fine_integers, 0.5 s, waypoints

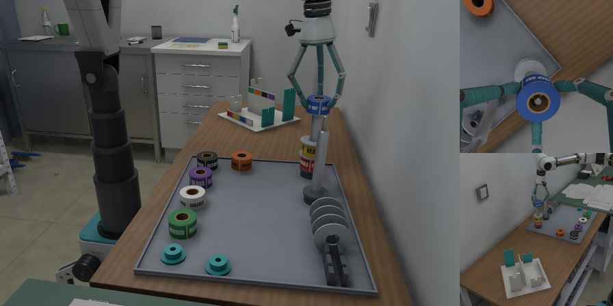R 690 -218 215, 12 6 -99, 93 34 14, 51, tips 0 -30 199, 28 17 199, -28 17 199. Base. Camera 604 -1086 466, -14 90 -42, 99 16 1
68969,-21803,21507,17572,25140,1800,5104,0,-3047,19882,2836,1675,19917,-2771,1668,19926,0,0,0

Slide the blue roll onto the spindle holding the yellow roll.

68977,-21818,14623,17571,25130,1819,3610,0,-1854,19683,1139,767,19517,-1163,644,19474,1,4,-1
